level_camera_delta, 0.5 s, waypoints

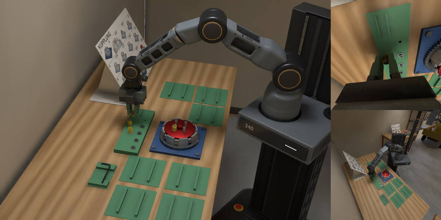R -89 1019 1486, 1 100 0, 98 -1 -21, 16. Base. Camera 1088, 2 56 83, 100 -4 0

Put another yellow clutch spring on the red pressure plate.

R645444442500500500497 B500500500
